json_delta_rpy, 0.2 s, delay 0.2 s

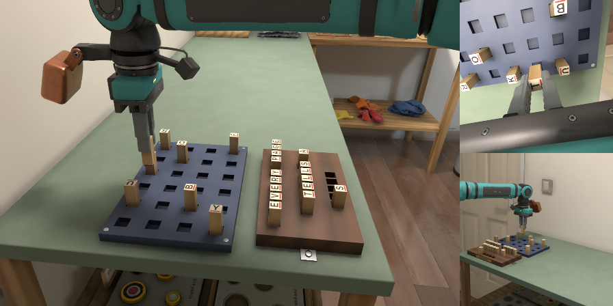R 822 472 95, 0 0 -100, -79 62 0, 17. Camera 299 655 371, 72 -49 -49, -56 -83 1

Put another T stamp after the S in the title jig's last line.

{"arm": {"position": {"x": -36.0, "y": -42.3, "z": 0.2}, "rotation": {"roll": 0.0, "pitch": 0.0, "yaw": 14.9}, "grip": 0.00}}
